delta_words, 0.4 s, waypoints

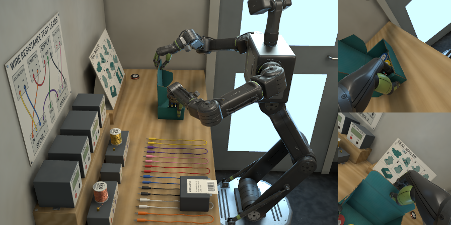R -50 803 1749, -30 95 -1, -95 -30 -8, 0, tips 16 39 124, 21 53 125, 4 51 125, -13 49 122, -28 50 110. L 52 1015 1632, 0 100 0, -9 0 -100, 4, tips 15 -35 124, 18 -53 125, 5 -54 124, -12 -54 121, -28 -54 110. Base. Camera 1051, 0 53 85, 100 0 0

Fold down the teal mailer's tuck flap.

R right 2 tipleft 3t503522491i499489495m501494497r501497498l500499500 L down 10 near 2 ccw 1 close 4t504471487i502515493m500506497r501503499l501503499 B500500500
